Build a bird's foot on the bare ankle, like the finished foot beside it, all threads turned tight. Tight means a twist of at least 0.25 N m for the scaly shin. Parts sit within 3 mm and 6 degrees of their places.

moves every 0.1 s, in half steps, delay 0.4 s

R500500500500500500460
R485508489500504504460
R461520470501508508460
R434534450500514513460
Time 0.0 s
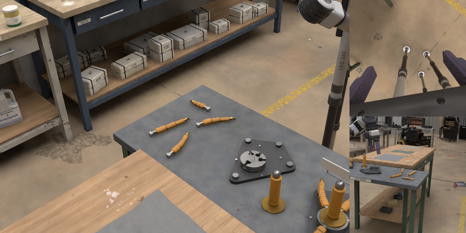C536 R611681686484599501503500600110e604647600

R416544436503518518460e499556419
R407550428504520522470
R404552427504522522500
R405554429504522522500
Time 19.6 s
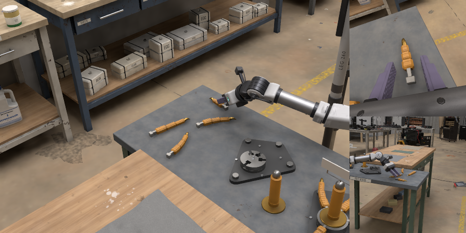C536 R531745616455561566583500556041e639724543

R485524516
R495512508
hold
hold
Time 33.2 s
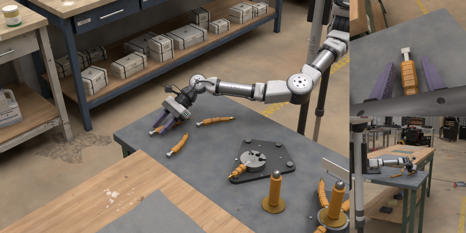C536 R465752579430556457447499585042e595720590

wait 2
R502470499
R507438495
R534420483500498500500
R567424468500496500500
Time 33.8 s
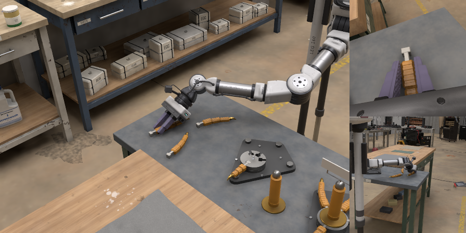C536 R465752579430556457447499585021e595721590

R594442454500494500500e575488439
R604462448500494500500
R610478446500494500500
R612488445500494500500
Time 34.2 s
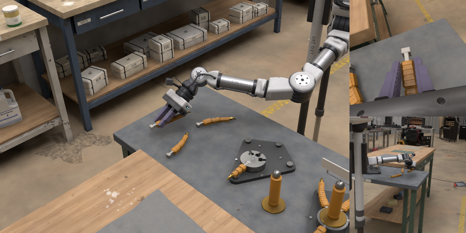C536 R468742578430556456447499585021e597717586

R612494445500492500500
R612500445500492500500
R612502445500494500500e609516478
R614504446500494500500e612514485
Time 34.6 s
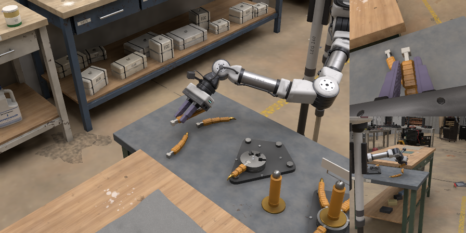C536 R489733567431556454443499582021e616717574

R614508446500494500500e611516494
R612512447500494500500e610520503
R612516445500494500500e609520512
R608518446500494500500e606520520
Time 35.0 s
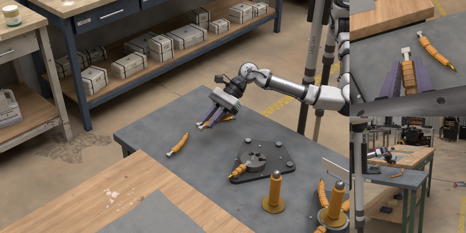C536 R513732556433555450440499580021e638721568

R594520456500496500500e592516523
R576522465
R554518473500498500500
R536514482500498500500
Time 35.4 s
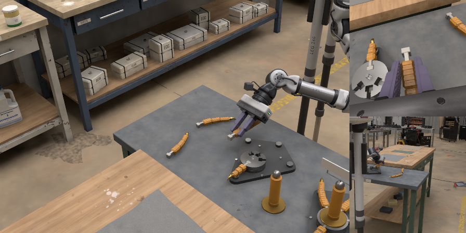C536 R537734544435555447436499577021e662725568

R518506491
R507502497
hold
hold
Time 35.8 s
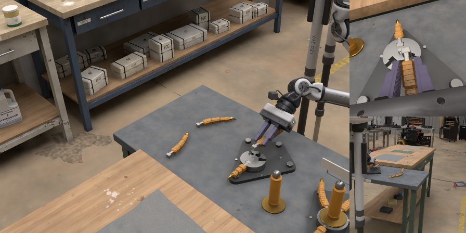C536 R554738536436555446435499576021e678729573

hold
R498502501
R497506499
R497510499
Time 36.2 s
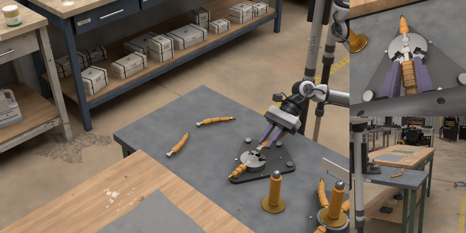C536 R556739535437555445434499575021e681729574

R497510499
R497510499
R498508501
R500508500
R501504497
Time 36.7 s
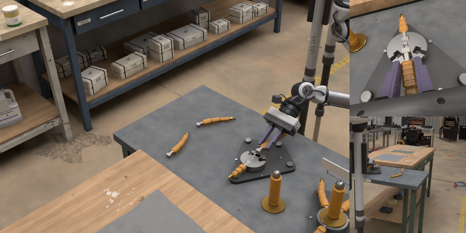C536 R556741535437555445434499575021e680730574

R503502497
R502502499501498497500
R497502503
hold
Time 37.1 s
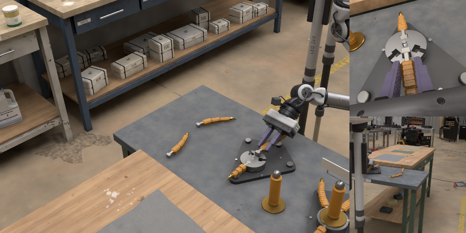C536 R555743535436554445434499575021e680731575

R500502500
R500504500
R500508500
R502510499
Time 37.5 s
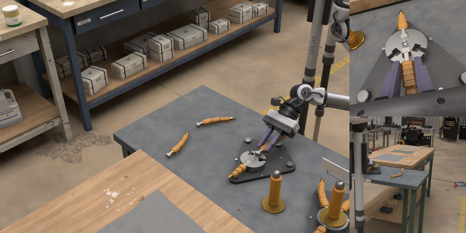C536 R555743535438555445433499575021e680731575

R502512499
R500512500
R500510500
R500506500
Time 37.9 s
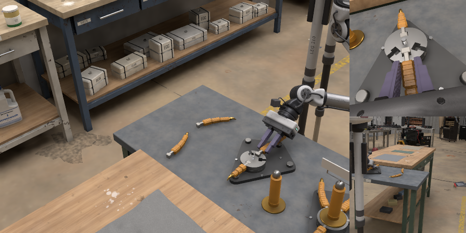C536 R555744535437555445434499575021e680732575

hold
hold
R500500500500500500500
hold
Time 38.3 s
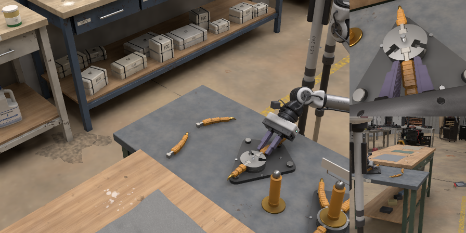C536 R556746534438556445434499575021e680733576

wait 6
R500500500500500500520
R500502500
R500504500
hold
R500502500499500503500
hold
hold
hold
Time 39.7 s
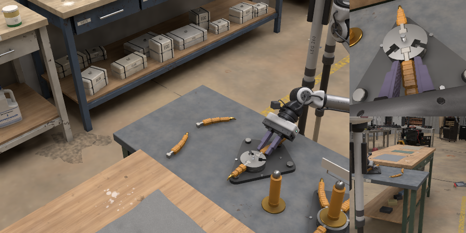C536 R556746535438556445434499575029e680733576

R499470498
R492442501
R459436511500496500500
R420446521502494499500e410464461
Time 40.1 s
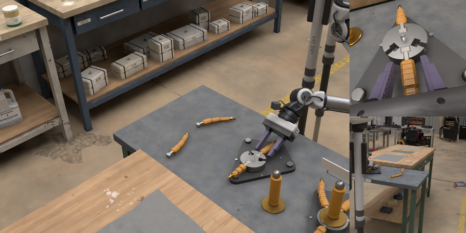C536 R556747535437555445434499575041e680734576

R397464526499492498500e386464464
R389480529499490498500e378472476
R387492530500490500500
R387498530500492500500
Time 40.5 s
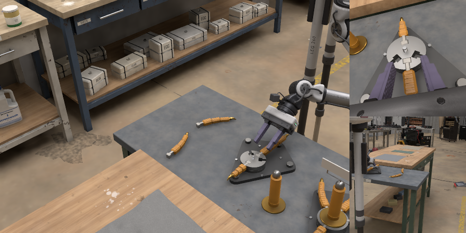C536 R552737535438555444433499574041e676729572

R387504530500492500500
R387512530500492500500e385464511
R387520530500492500500e393434511
R393528528498492501500e394428519
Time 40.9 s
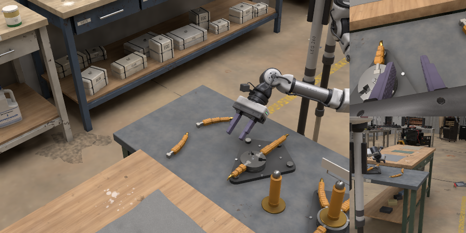C536 R529732541442556441428499569041e650723567

R405538525500494500500e404442528
R419544522500496500500e417460534
R437542515500496500500e435478533
R457536510e452486527
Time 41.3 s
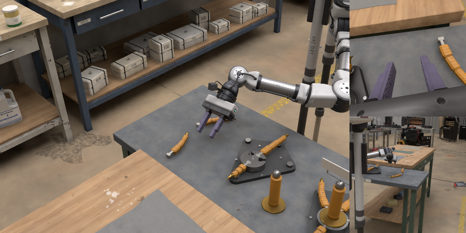C536 R505735548446556437424499565041e625715570

R478522504
R494508500
R502502499
hold
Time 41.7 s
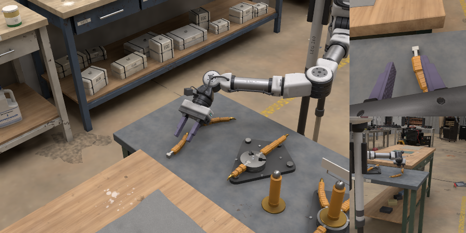C536 R487742553449556435421500561041e606705577

hold
hold
R491518486
R482536475500498500500e478500515
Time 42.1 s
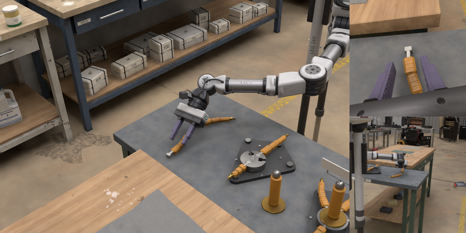C536 R484745553449556435421500561041e603705578

R481536477e476494516
R487522483e485494510
R495510491
hold
hold
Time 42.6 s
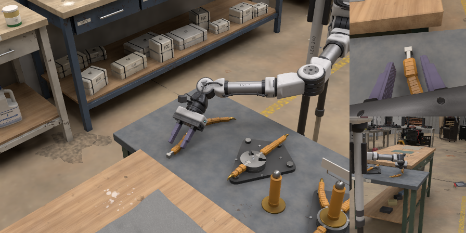C536 R482749550450556435421500561041e601705580

R500500500500500500460
R500500500500500500460
R500500500500500500460
hold
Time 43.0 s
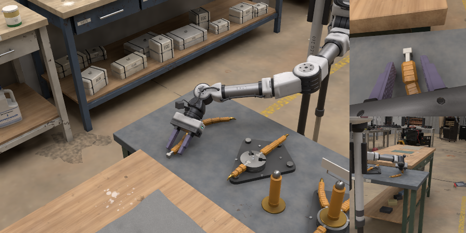C536 R481752548450556434421500561041e599704581

R500500500500500500473
hold
hold
hold
hold
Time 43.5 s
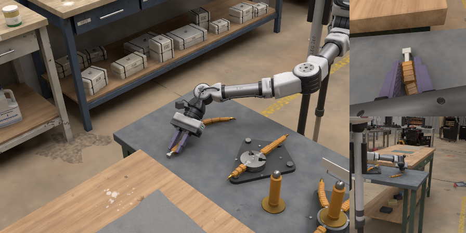C536 R481752548450556434421500561022e599704581

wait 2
R500472500
R504440499500502500500
R519412493500510500500
R536404488500520500500
R561414479500530500500
R579432472500536500500
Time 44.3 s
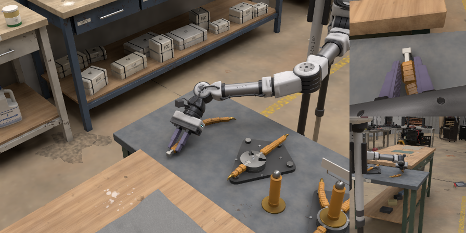C536 R481748548449556434421500561021e599704581

R592454467500540500500e641470443
R599468467501542502500
R603484467501544502500
R603494467500544500500
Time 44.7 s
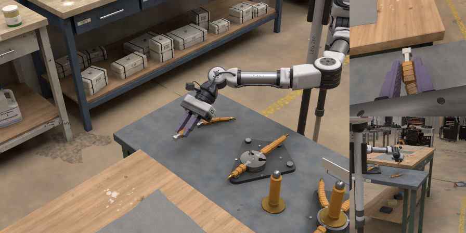C536 R490730545439556443432500573021e612695572

R601502468500542500500
R599504469500538500500
R599512469500536500500
R598516470501536502500
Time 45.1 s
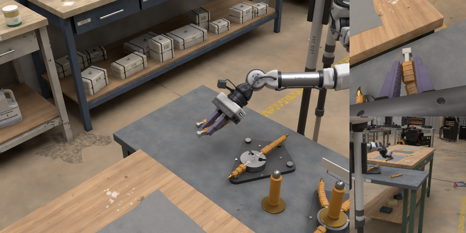C536 R511725538425556465457500590021e642690562

R597526468501536502500
R599536469501536502500
R591542474501534502500
R575542478501526502500
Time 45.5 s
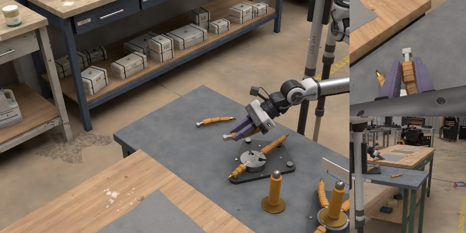C536 R533726532418556486483500599021e665688562

R554538484500518500500
R536530488500512500500
R519520495
R509508496499502498500
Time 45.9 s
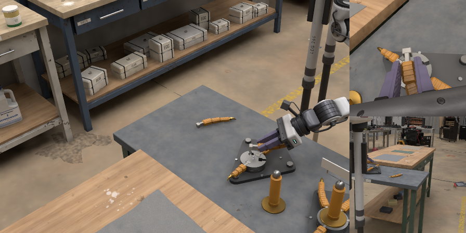C536 R552734525416555507508500600021e679706566

hold
hold
hold
R498502501
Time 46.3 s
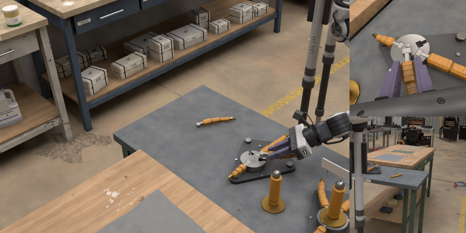C536 R559739523417554513515500599021e681713568

R498504501
R498508501
R498512501
R496512501
R496510501
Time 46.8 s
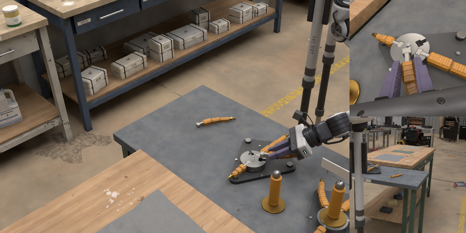C536 R559739523417555513515500599021e681713568

R498508501
R500506500
R499504498
R499502496
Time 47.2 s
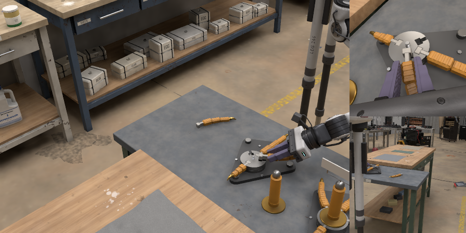C536 R558742523417555513515500599021e680714568

R499502498
R501502504
R501502504500500500500
R500502500
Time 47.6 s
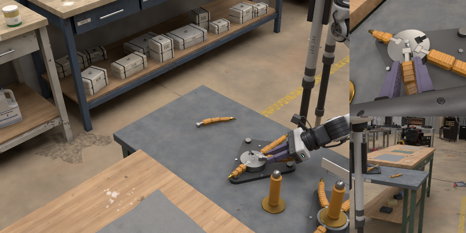C536 R558743523418555513515500599021e680715568

R499504498
R499508498
R500510500
R500512500
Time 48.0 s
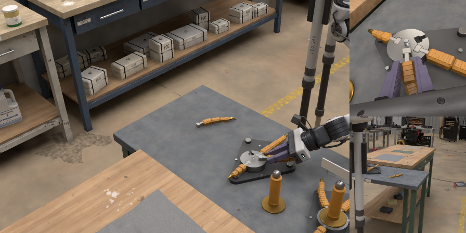C536 R558743524417555513515500599021e680715568

R500510500
R500510500
hold
hold
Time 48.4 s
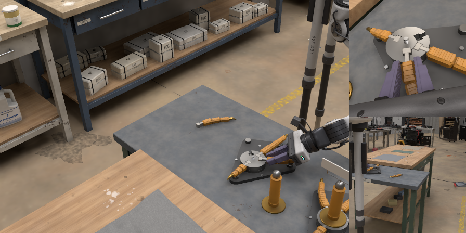C536 R558745524417555513516500599021e680716569

R500500500500500500500
hold
hold
hold
